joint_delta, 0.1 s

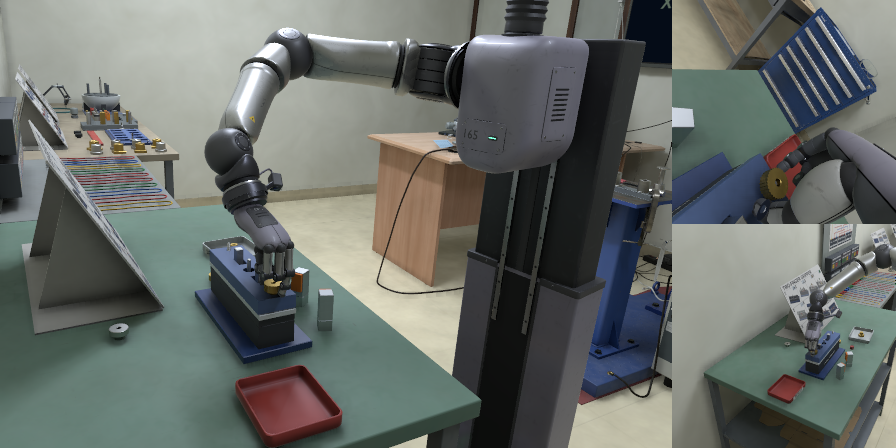R joints 99 39 55 87 141 43 104, 492 -61 107, 0 0 -100, -6 100 0, 20, tips 13 17 104, 12 62 105, 5 37 62, -8 34 55. Torso joints 827. Base. Camera 886 547 436, -61 -73 -31, -78 63 5

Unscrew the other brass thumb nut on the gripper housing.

R497499503495502506494496t500503500i500495500m500500500r499500499 B500500500
